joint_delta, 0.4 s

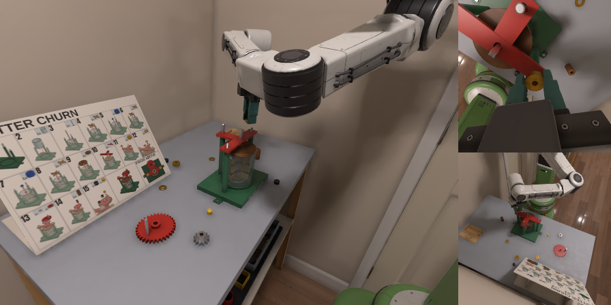R joints -71 71 89 120 -74 -100 -99, 680 61 224, -1 0 -100, 78 -63 0, 27. Torso joints 579. Base. Camera 359 724 472, 45 -76 -46, -84 -53 6

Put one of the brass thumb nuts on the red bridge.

R500496505505505501496473 B500500500
